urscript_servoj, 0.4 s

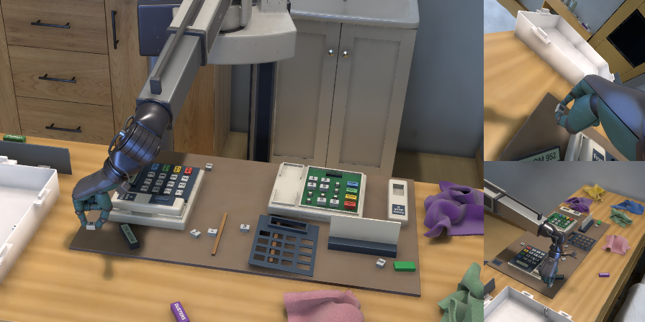R joints 18 81 245 -37 -79 92, 719 -338 53, 1 0 -100, -24 -97 0, 0, tips 15 35 122, 16 66 123, 7 33 80, -8 29 71, -17 30 62. Torso joints 711. Base. Camera 1986 -190 1025, -83 12 -54, 12 99 3
servoj([0.3221, 1.4073, 0.245, -0.6539, -1.3825, 1.6092])
rq_move(255)
set_thumb([0.015, 0.035, 0.122])
set_index([0.016, 0.066, 0.123])
set_middle([0.007, 0.033, 0.080])
set_ring([-0.008, 0.029, 0.071])
set_little([-0.017, 0.030, 0.062])
set_torso([0.711])
set_base([0.000, 0.000, 0.0000])

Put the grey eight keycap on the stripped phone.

servoj([0.1874, 1.4604, 0.234, -0.6303, -1.5166, 1.6989])
set_thumb([0.016, 0.045, 0.118])
set_index([0.017, 0.056, 0.121])
set_middle([0.007, 0.032, 0.073])
set_ring([-0.008, 0.028, 0.065])
set_little([-0.016, 0.031, 0.058])
